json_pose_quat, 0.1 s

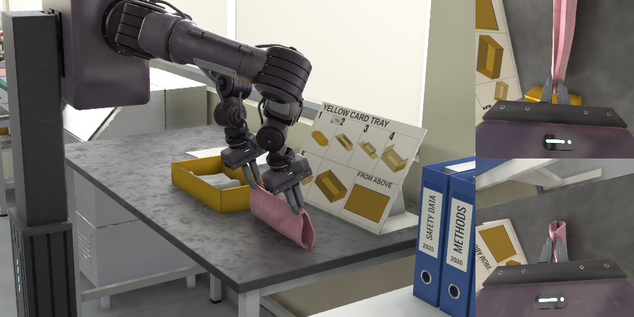R 470 -193 908, 36 0 -93, -93 0 -36, 7. L 469 25 909, 36 0 -93, -93 0 -36, 9. Base. Camera -441 -1641 1523, 44 85 -28, 89 -46 0
{"right": {"position": [0.470, -0.193, 0.908], "rotation": [0.131, -0.695, 0.695, -0.129], "gripper": 0.007}, "left": {"position": [0.469, 0.025, 0.909], "rotation": [0.131, -0.695, 0.695, -0.128], "gripper": 0.009}, "base": [0.000, 0.000, 0.000]}

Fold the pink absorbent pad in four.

{"right": {"position": [0.450, -0.192, 0.896], "rotation": [0.159, -0.689, 0.689, -0.160], "gripper": 0.004}, "left": {"position": [0.449, 0.026, 0.896], "rotation": [0.159, -0.690, 0.688, -0.159], "gripper": 0.008}}
